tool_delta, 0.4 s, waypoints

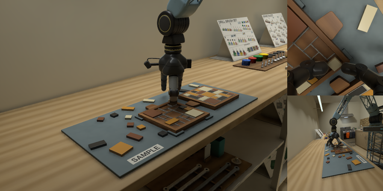R 97 335 851, 0 100 0, 6 0 100, 23, tips 0 -25 158, 30 115 164, 0 21 160, -30 116 164. Camera 376, -1 35 94, 100 3 0

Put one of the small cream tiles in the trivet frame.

R501499502500500501496t500501499i500501500m500498499r500500500
